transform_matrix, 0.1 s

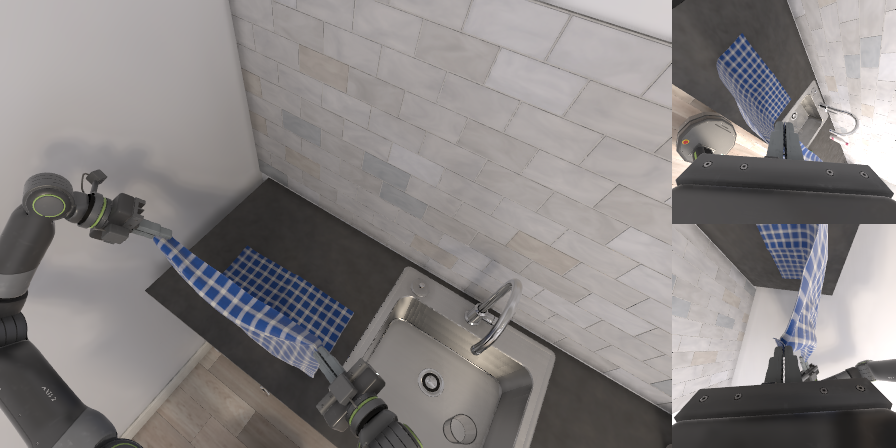R 455 56 574, 32 87 -38, -93 20 -32, 2. L 455 478 614, 46 -44 -77, 54 -54 64, 2. Camera 313 -25 1267, 49 28 -83, 56 -83 6
right matrix: 0.201 -0.926 0.319 0.455 -0.450 0.202 0.870 0.056 -0.870 -0.318 -0.376 0.574; gripper: 0.002
left matrix: 0.701 0.541 0.465 0.455 0.713 -0.543 -0.444 0.478 0.012 0.642 -0.766 0.614; gripper: 0.002

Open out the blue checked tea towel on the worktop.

right matrix: 0.198 -0.928 0.317 0.458 -0.453 0.200 0.869 0.055 -0.869 -0.316 -0.380 0.572; gripper: 0.005
left matrix: 0.705 0.539 0.462 0.457 0.710 -0.547 -0.445 0.478 0.013 0.641 -0.767 0.613; gripper: 0.000
